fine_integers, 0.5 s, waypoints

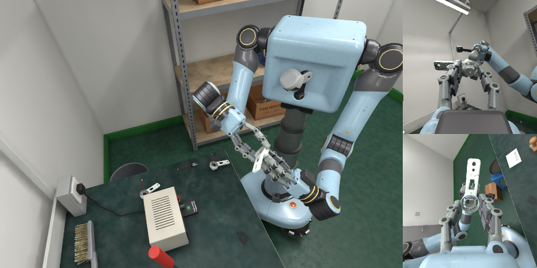R 513 -31 419, 26 86 -44, 40 -51 -76, 39. L 516 -11 408, -1 -82 58, -96 -16 -24, 36. Camera 967 66 942, -60 -38 -70, -47 88 -8
51279,-3103,41882,-20530,-2822,-5335,3856,51594,-1100,40799,6488,-8803,16955,3639

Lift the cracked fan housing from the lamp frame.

51300,-3106,41876,-20536,-2823,-5335,2903,51645,-1107,40852,6486,-8806,16955,1036
